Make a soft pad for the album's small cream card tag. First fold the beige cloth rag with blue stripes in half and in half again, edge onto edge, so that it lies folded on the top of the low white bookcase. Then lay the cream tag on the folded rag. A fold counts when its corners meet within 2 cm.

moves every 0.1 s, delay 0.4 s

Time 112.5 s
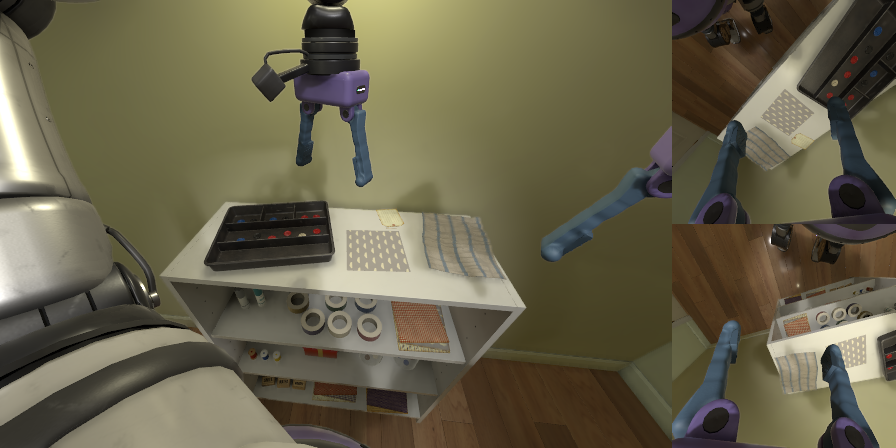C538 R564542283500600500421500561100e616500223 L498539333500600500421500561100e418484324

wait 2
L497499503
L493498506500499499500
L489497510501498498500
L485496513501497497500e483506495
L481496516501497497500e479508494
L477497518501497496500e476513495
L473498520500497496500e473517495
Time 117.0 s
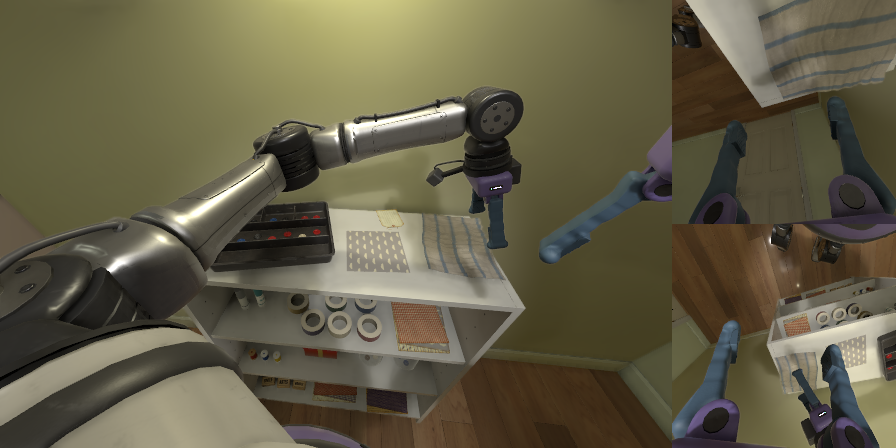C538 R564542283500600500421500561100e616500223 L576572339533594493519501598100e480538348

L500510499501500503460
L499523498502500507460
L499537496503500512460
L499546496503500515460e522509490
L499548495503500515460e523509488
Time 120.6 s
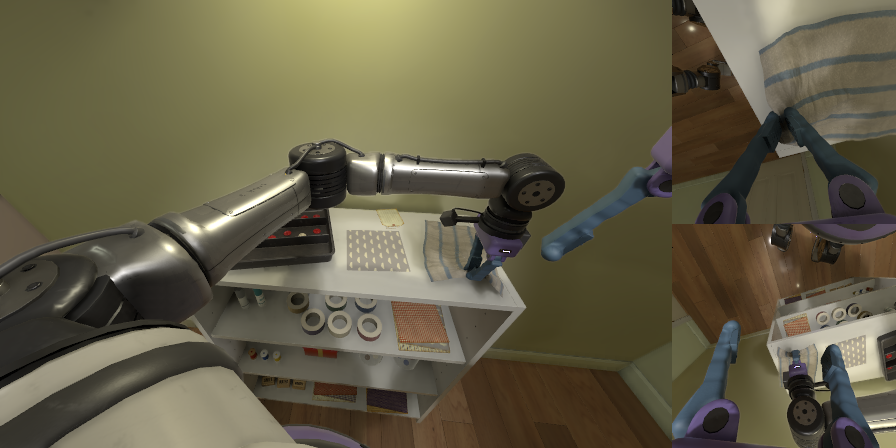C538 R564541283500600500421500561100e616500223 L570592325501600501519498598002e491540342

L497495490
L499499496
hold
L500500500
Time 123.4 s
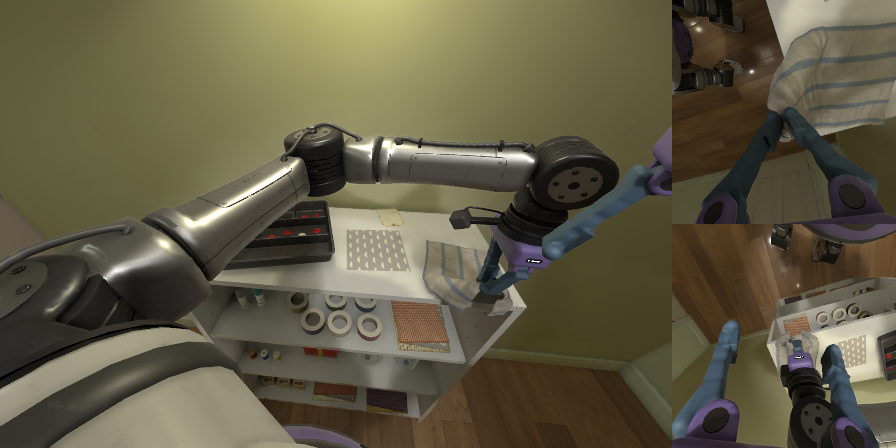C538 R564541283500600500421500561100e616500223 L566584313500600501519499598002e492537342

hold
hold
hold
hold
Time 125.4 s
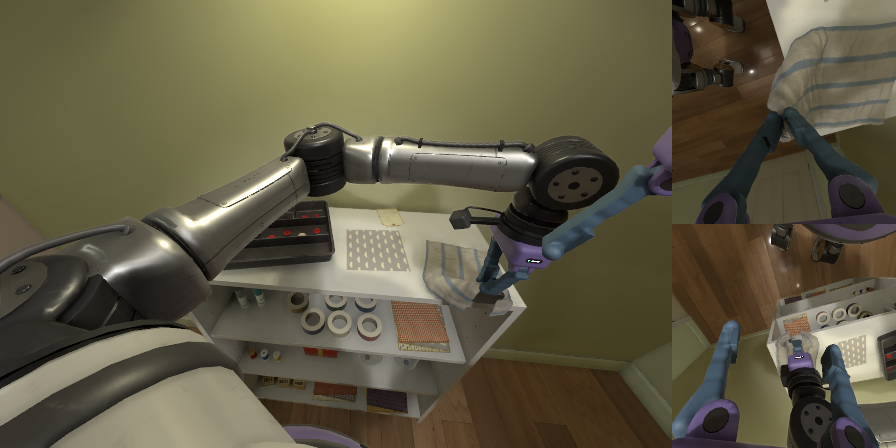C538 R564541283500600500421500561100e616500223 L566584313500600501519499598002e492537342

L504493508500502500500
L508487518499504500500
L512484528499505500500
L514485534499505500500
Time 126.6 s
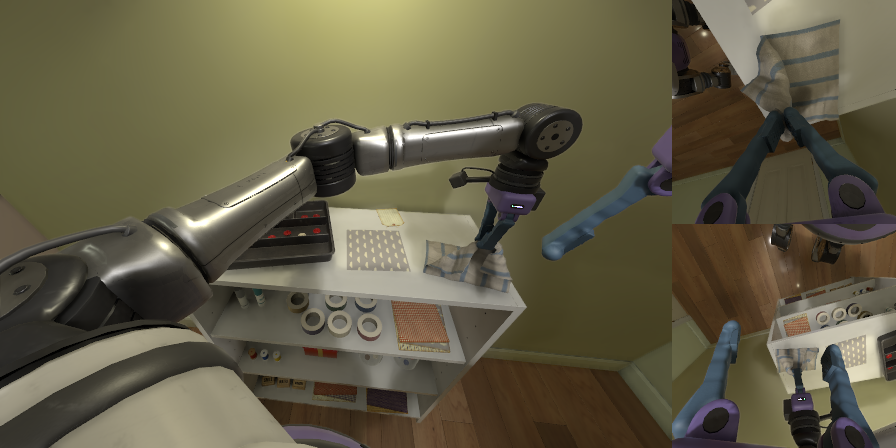C538 R564542283500600500421500561100e616500223 L576584341500600491527509596002e496538339

L504520514497500499500
L503518510
L503517507499500500500
L502515506499500500500
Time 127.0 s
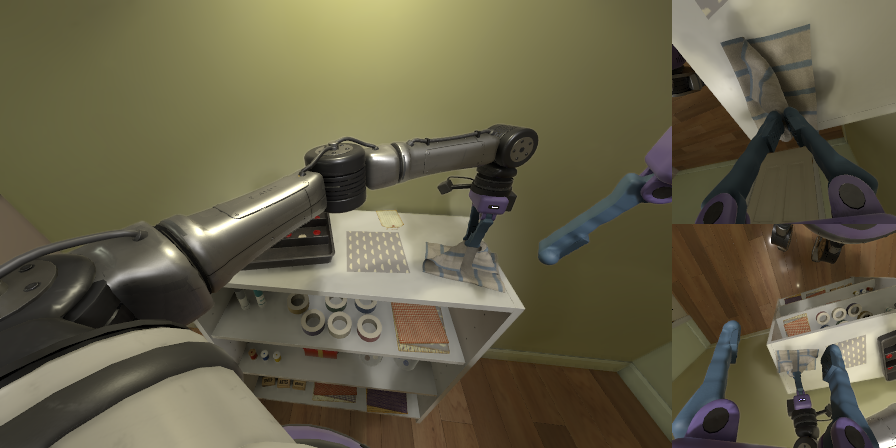C538 R564543283500600500421500561100e616500223 L578593350501599485526514595002e502544335

L501509504
hold
hold
hold
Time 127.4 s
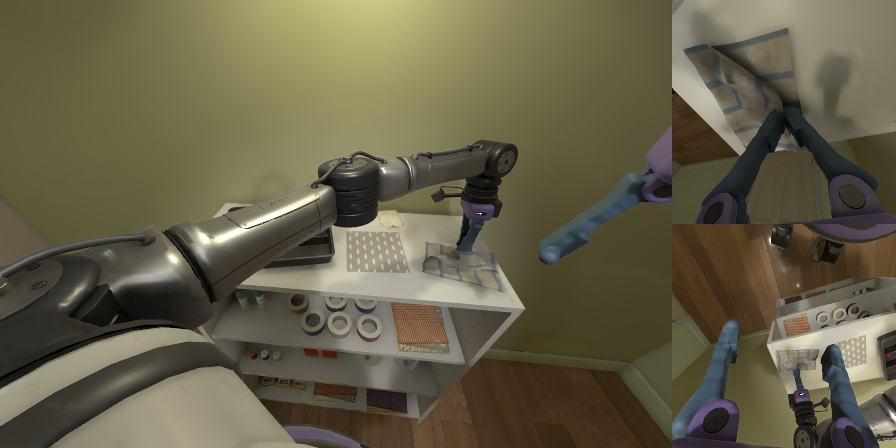C538 R564543283500600500421500561100e616500223 L580602354502598482527517595002e507547330

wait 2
L500499500499500500518
L500498500499500500538
L500496500
L500494500500499500500
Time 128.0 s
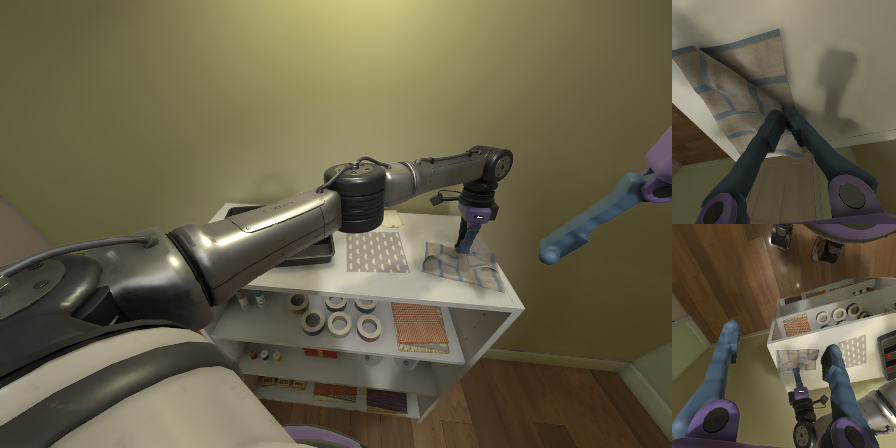C538 R564543283500600500421500561100e616500223 L580603355502598482527517595002e507547330

L500490500501495500500
L500485500501490501500
L500483499501486502500
L500485497501484502495
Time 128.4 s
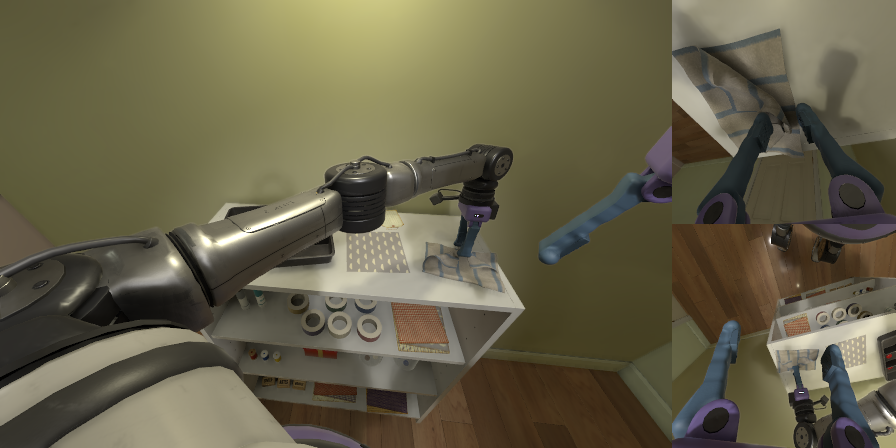C538 R564543283500600500421500561100e616500223 L580602355502598481527518595040e507546329

L498491495502483502500
L497496494502483502491
L498500493501483501500
L498501492501483501496
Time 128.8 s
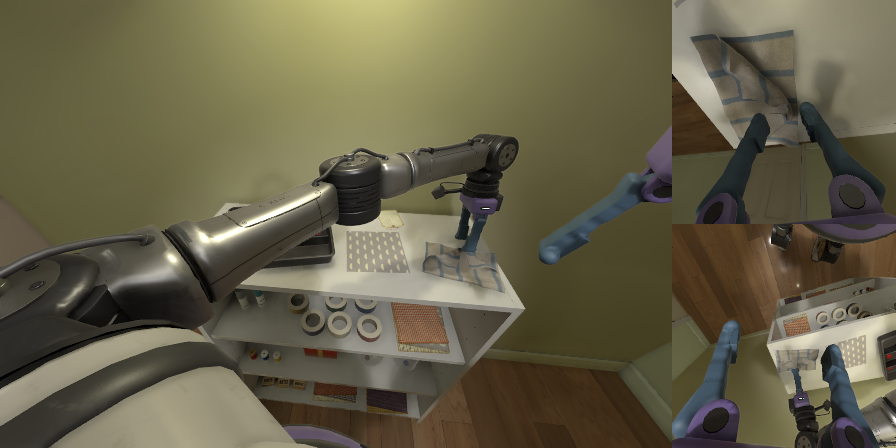C538 R564543283500600500421500561100e616500224 L580595354503599484507516598040e504544333

L497501492501483502500
L497501492501483502496e493497506
L498502492501483502500e494499504
L498501492501483502496e495501503
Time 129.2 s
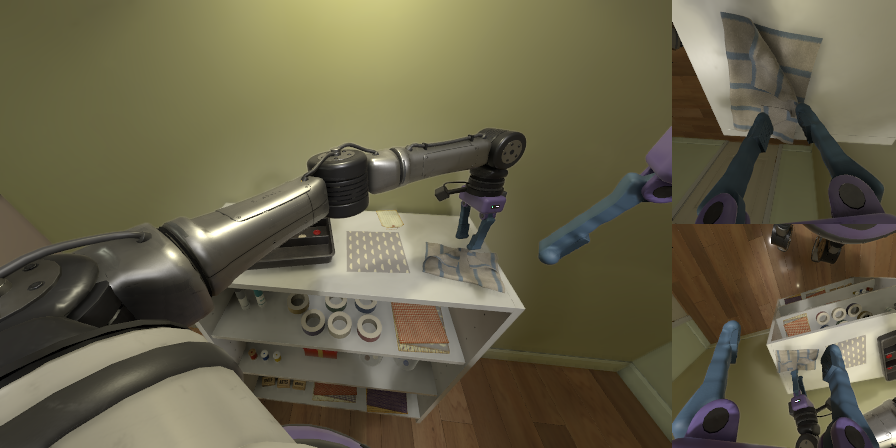C538 R564543283500600500421500561100e616500223 L579594351505599488480513597027e499545337

L497501492501483502500
L497502492501483502496
L498501492501483502500
L497501493501483502496
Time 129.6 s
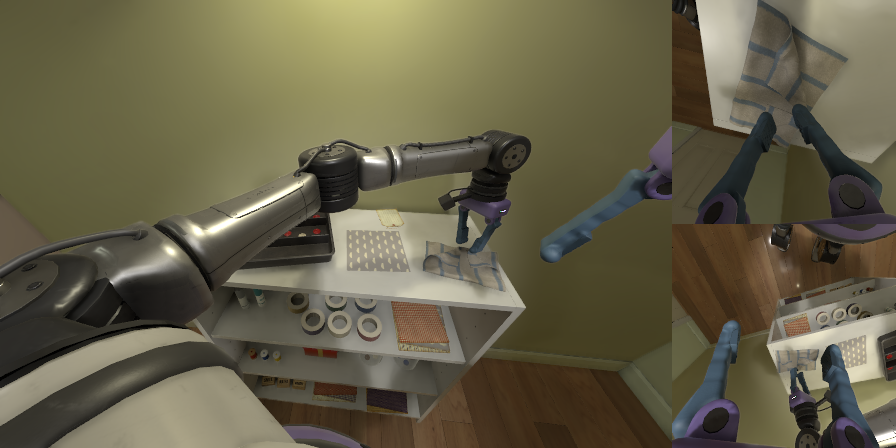C538 R564542283500600500421500561100e616500223 L578594348505599490458511590020e496545339

L497501492502483502500
L497501492502483502500
L497501492501483502500
L497501492501483502496
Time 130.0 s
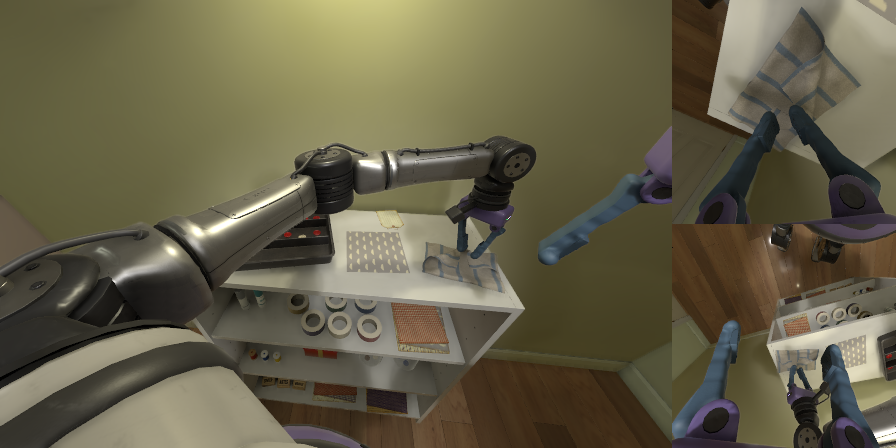C538 R564543283500600500421500561100e616500223 L576595344504600494433507574011e495545340

L498500492501483502500e499498500
L498500492501483502495e499496500
L498501493501486501500
L498501495501489501500
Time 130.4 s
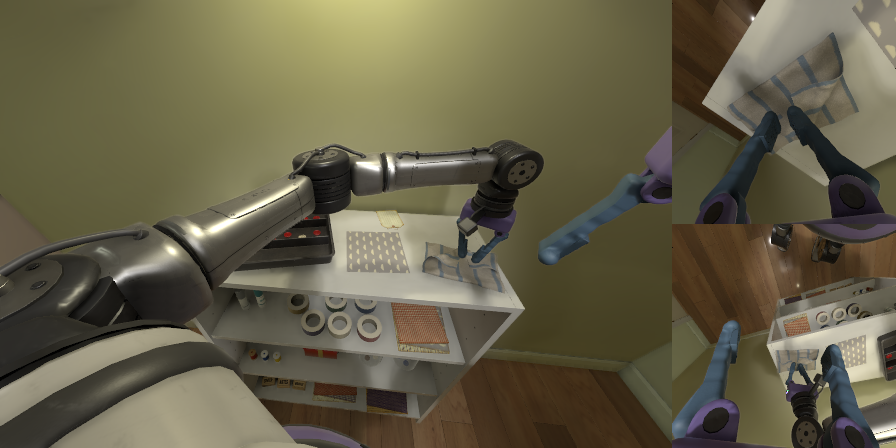C538 R564543283500600500421500561100e616500223 L575595341503600497417504556007e494546340

L499501497501493501500
L500500499500497501500
hold
L500500500
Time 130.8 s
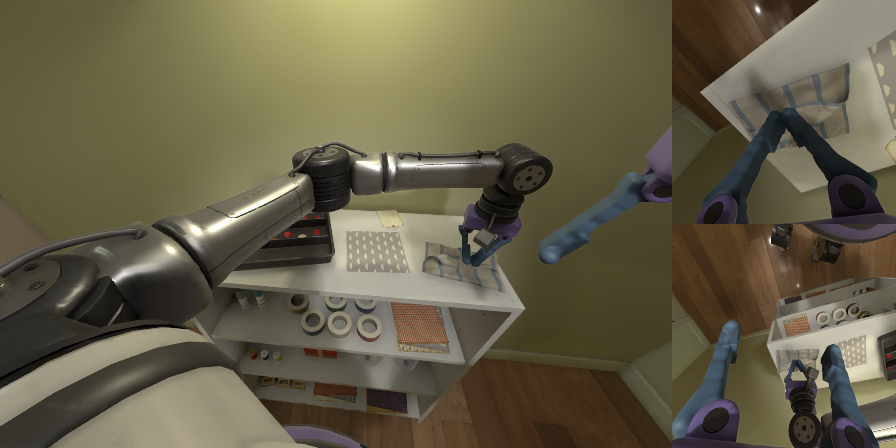C538 R564543283500600500421500561100e616500223 L574595338501600499406501535000e494545341

hold
hold
L501508500
L502517500500500500510
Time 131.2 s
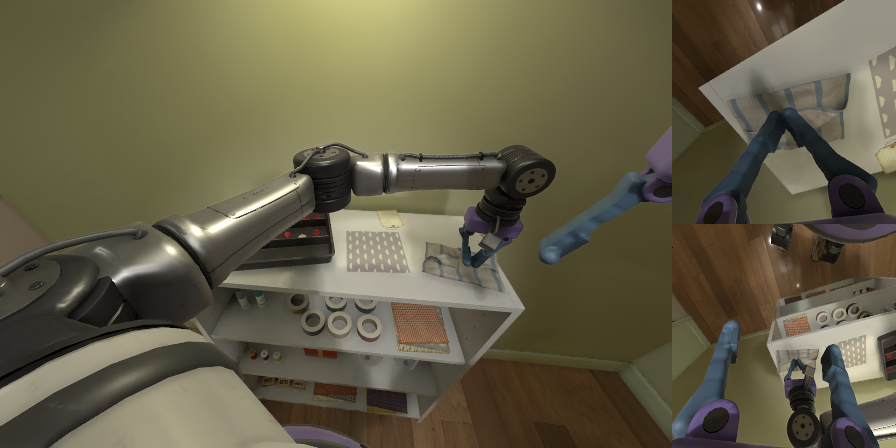C538 R564543283500600500421500561100e616500223 L574596337500600500405500531000e494545340

L502519501500500500507
L502516505500500500524
L503509511
L505503516500500500539
L506500518
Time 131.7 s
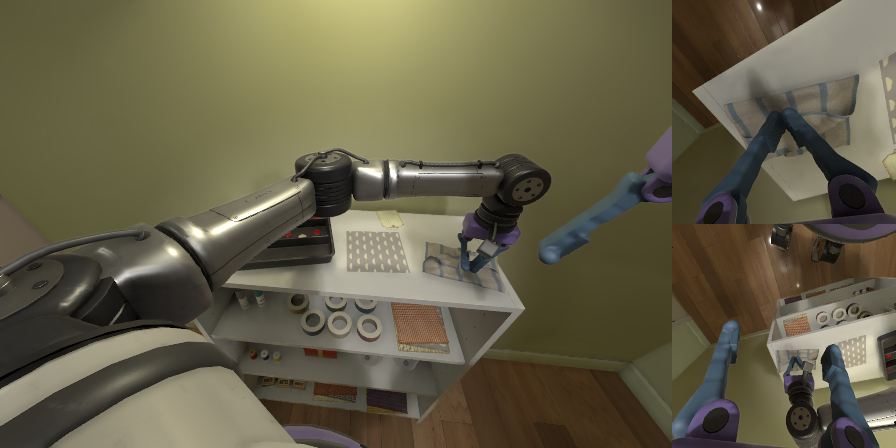C538 R564543283500600500421500561100e616500223 L575601337500600500405500531000e495548340

L506499517501500499528
L505500518
L505500518500500500522
L506500518
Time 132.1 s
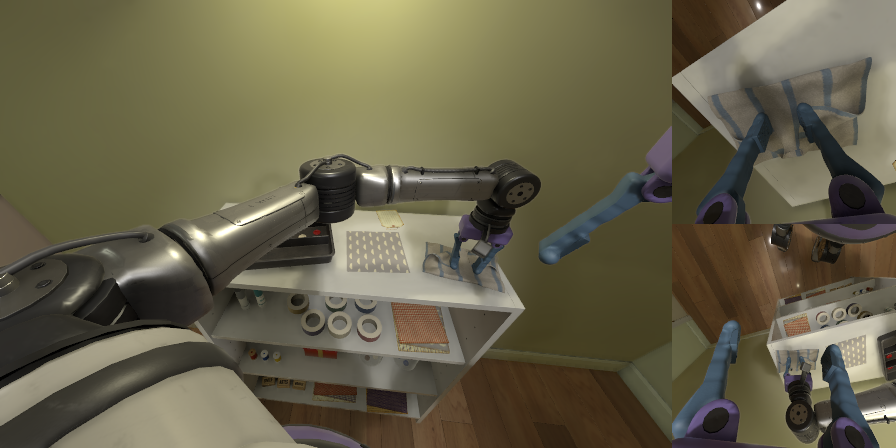C538 R564543283500600500421500561100e616500223 L577604343499600499405500531043e497549338

L506500518500500500522
L506500518
L506497517501500500507
L503487512
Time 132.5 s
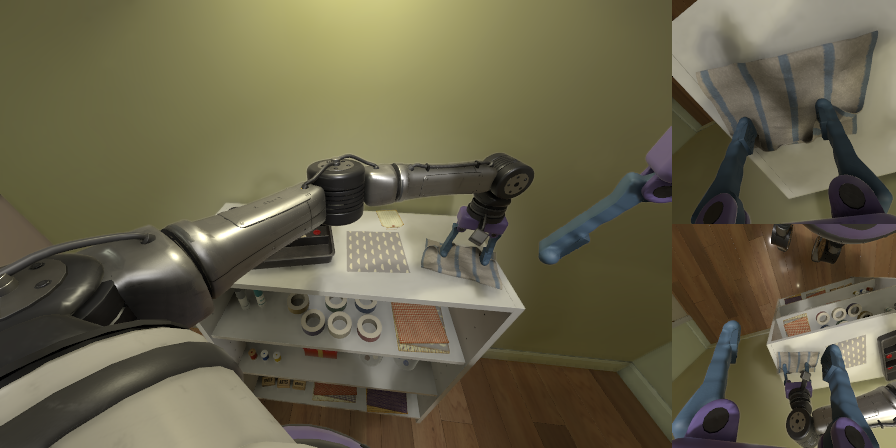C538 R564543283500600500421500561100e616500223 L580604353500600499405500531084e501548335

L499477507
L494475505
L492479504
L495487502
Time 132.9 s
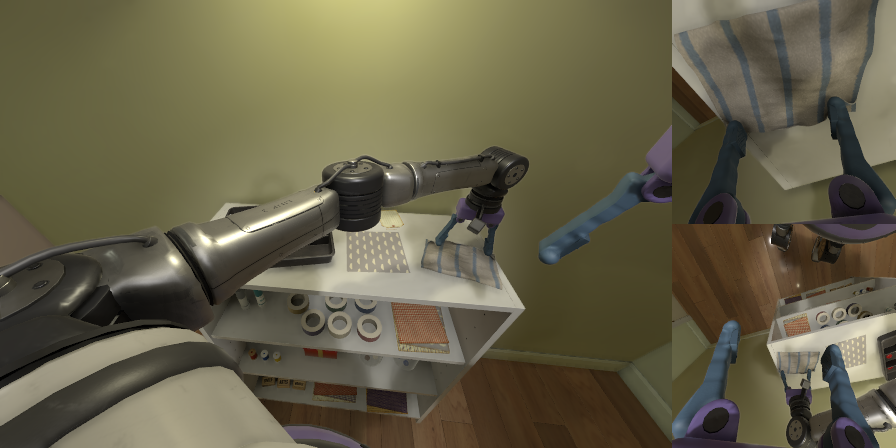C538 R564543283500600500421500561100e616500223 L581601358500600500405500531100e507546330

Le497494503
L500499500
hold
hold
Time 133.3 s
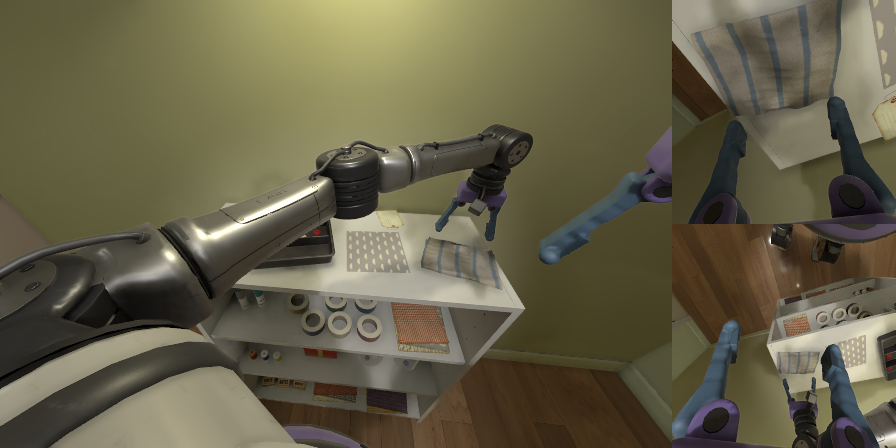C538 R564543283500600500421500561100e616500223 L579592360500600500405500531100e504542333

hold
R499506508500499500496 L493500505501499499494
R498512518500498500486 L483499512503497499483
R497519530501497499500 L473498521504496499500
R496524537501496499483e496506514 L466497525505495499480e463496524
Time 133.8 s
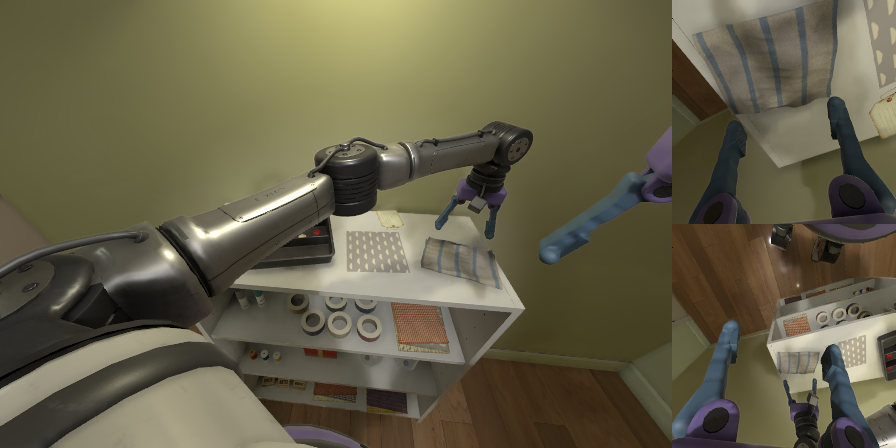C538 R564543283500600500421500561100e616500223 L579592360500600500405500531100e504541333

R496526540501496499500e487511529 L463496527506494499500
R496526541501496499490 L462495528506494499487
R495528542502496499500 L462496529506494499500
R496528542502496499490 L462496529506493500487
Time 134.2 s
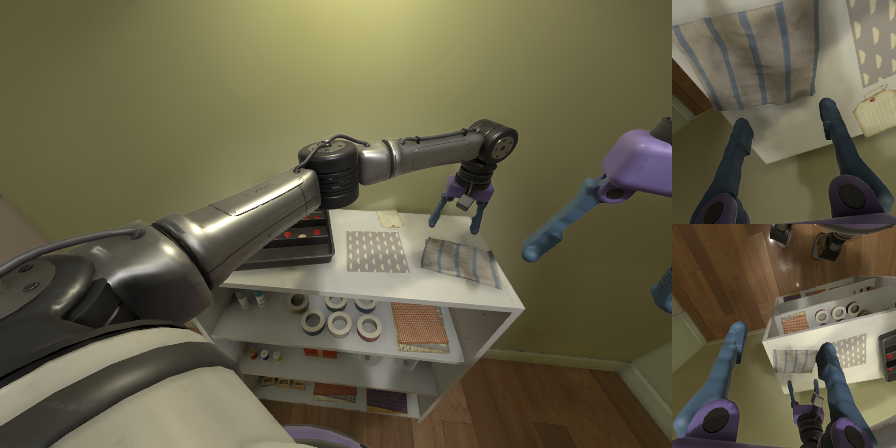C538 R563551295500600501418500557077e613503232 L568591368501600507403500525071e490541343

R496527541502496499500 L462495528506494500500
R496527541502496499490 L462495528506494499487
R496527542502496499500 L463496527506494499500e465495506
R496527542502496500490 L465497526506494500494
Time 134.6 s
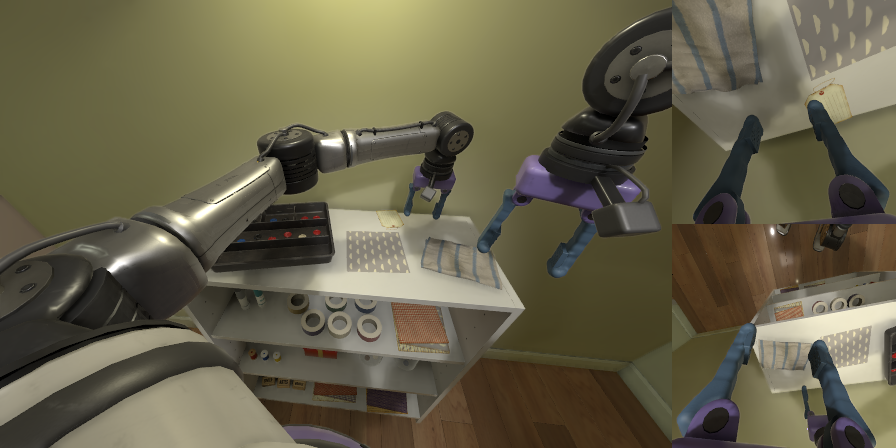C538 R562561311502600502415501553063e606511246 L553589380502599515401500517054e473540350

R496527541502496500500 L472497521505496500500
R496527541502495499490 L481498514503497500500
R496527541502495499500 L490499507
R496525540502496499495 L497499502
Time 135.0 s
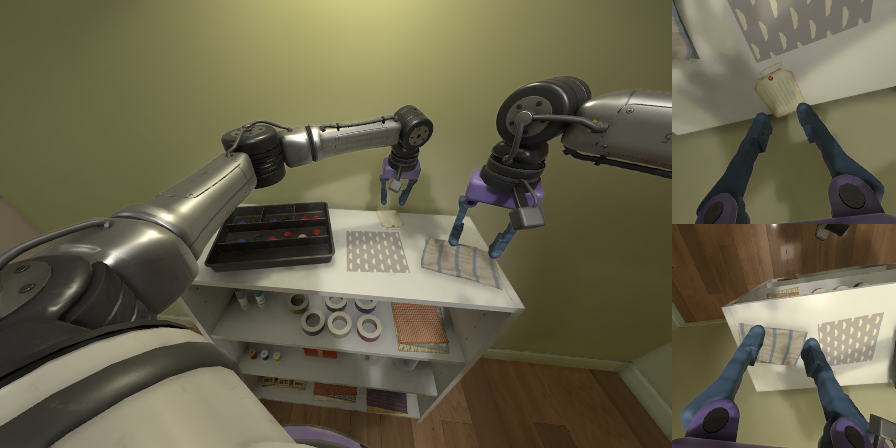C538 R560573329502600503412501548043e596519259 L537587392502597525400500508030e458538354

R498520531502497499500
R498514521502498499500 L500500500
R499507512
R500502505
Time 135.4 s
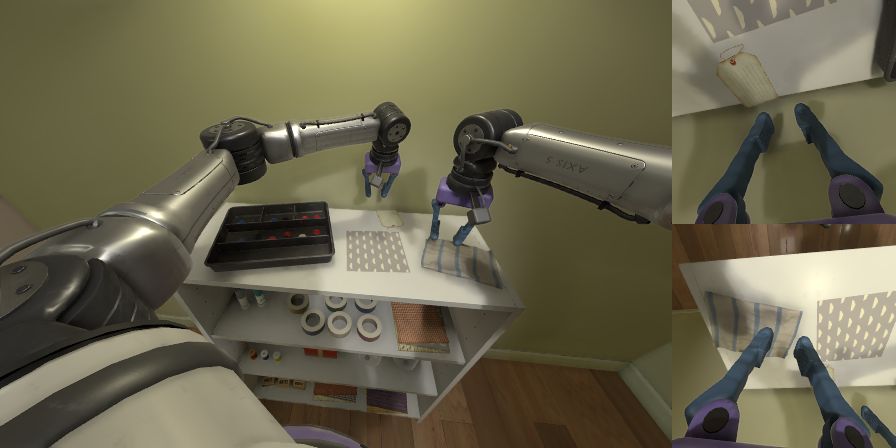C538 R559585347503600504409501541025e578530270 L529586398501596529400500504028e454539354

hold
hold
hold
R500507500
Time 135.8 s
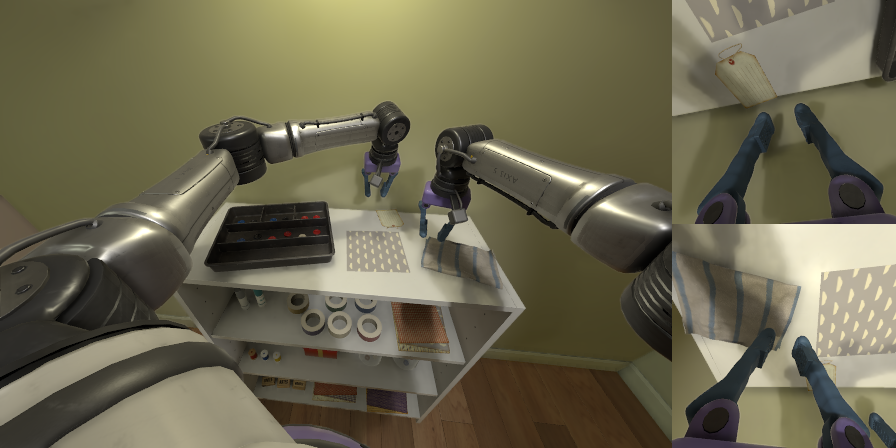C538 R558590355503600506408501539023e569535273 L529586398501596529400500504028e454539354

R500516500
R500522500
R501524500
R500520500
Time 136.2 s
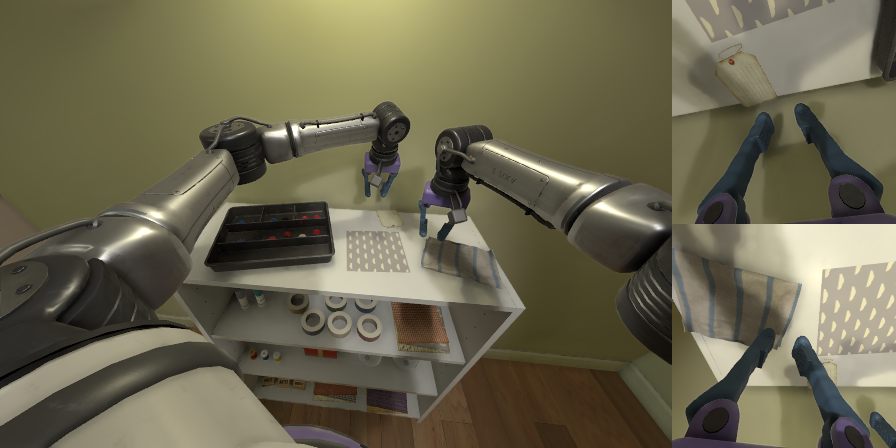C538 R558591355503600506408501539023e569535273 L529586398501596529400500504028e454539354

R500513500
R500510500
R500508500500500500494
R501505500
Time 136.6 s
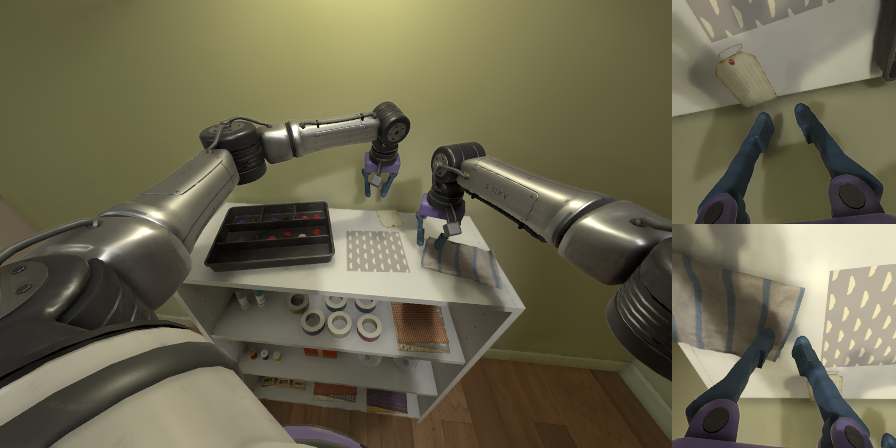C538 R558600355503600506408501539023e569540273 L529586398501596529400500504028e454539354

R502505499500500500489
R503504499
R503504499500500500496
R504505499
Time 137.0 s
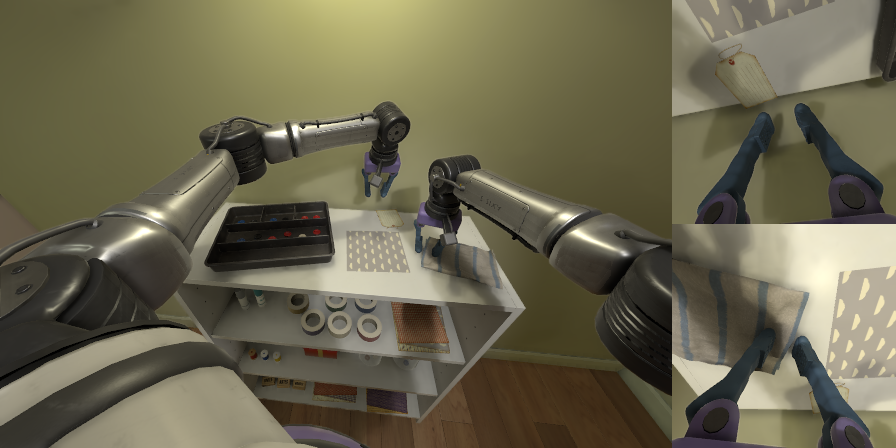C538 R558604356504600506408501539018e569542274 L529586398501596529400500504028e454539354

R503505498500500501495
R504505498
R504505499
R503505499
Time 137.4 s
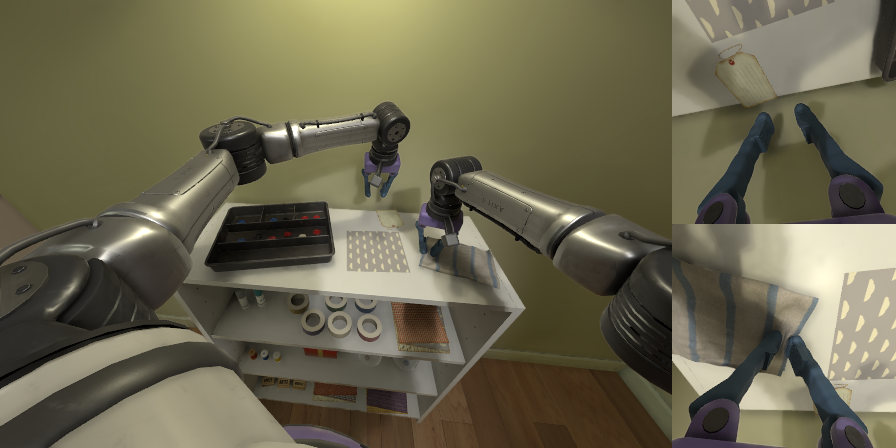C538 R560604355504600506408501539006e571542273 L529586398501596529400500504028e454539354

hold
hold
hold
hold
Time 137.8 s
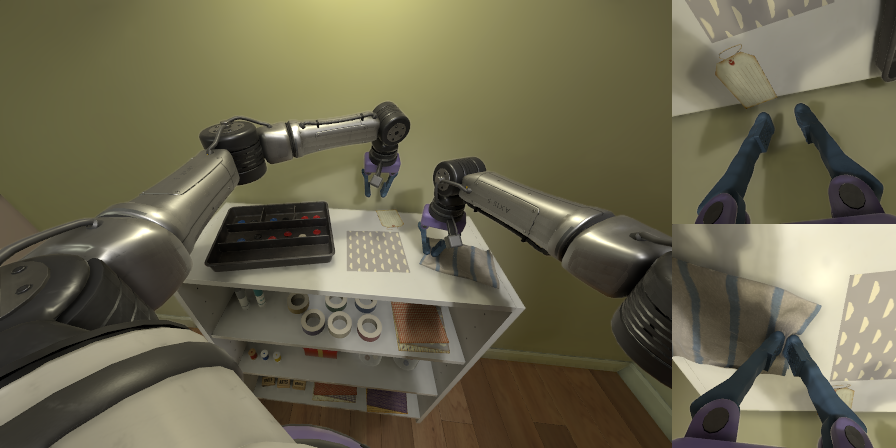C538 R561604355503600507408500539002e573542273 L529586398501596529400500504028e454539354

R504498499
R507490497
R510481496
R512475495
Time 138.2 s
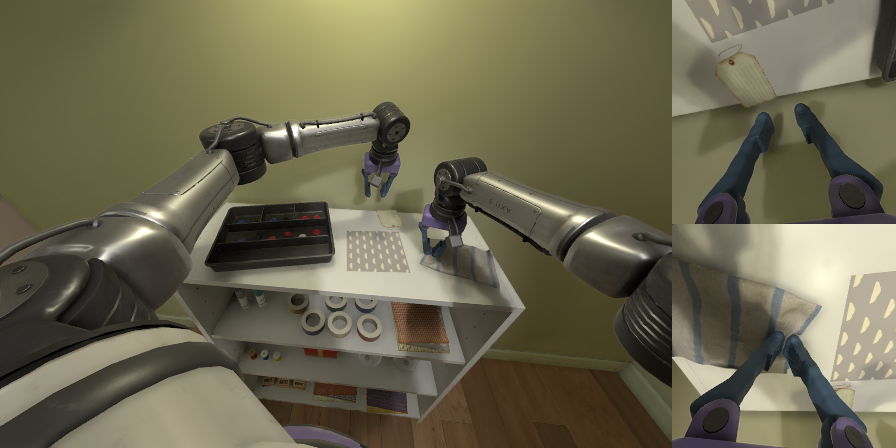C538 R561604355503600507408500539002e573542273 L529586398501596529400500504028e454539354

R515475493
R517478493
R516483494
R512489495
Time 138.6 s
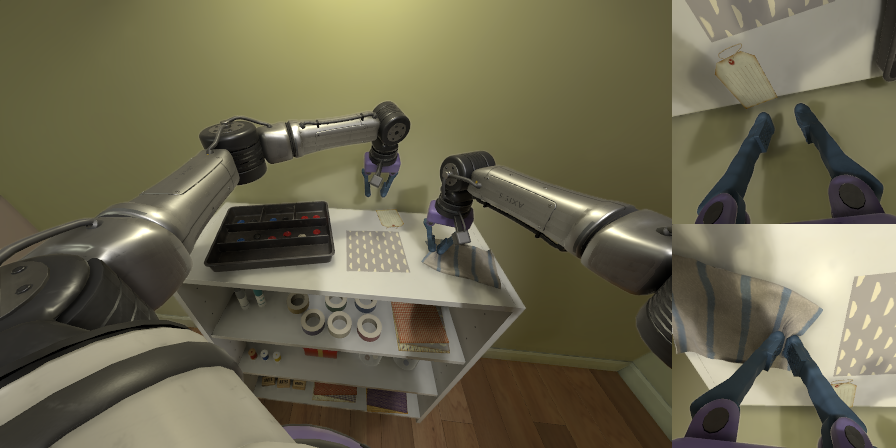C538 R564599353503600506408500539002e578537271 L529586398501596529400500504028e454538354

R507494497
R503497499
hold
hold
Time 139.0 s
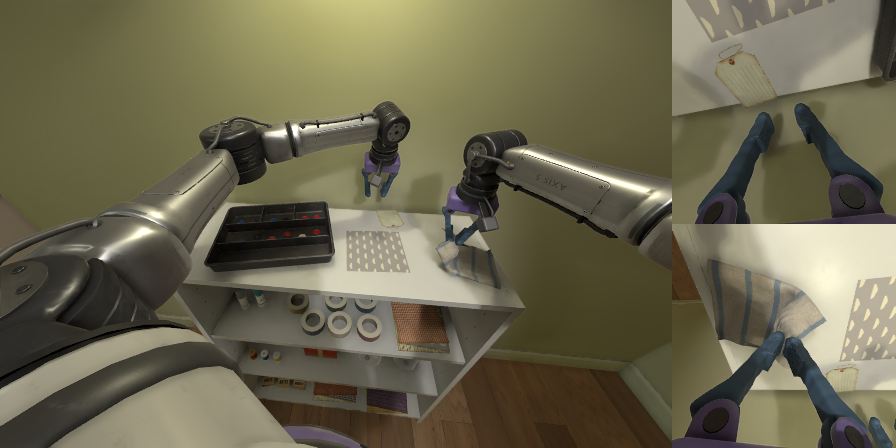C538 R571589350503600507408500539002e585532268 L529586398501596529400500504028e454539354

hold
hold
hold
hold
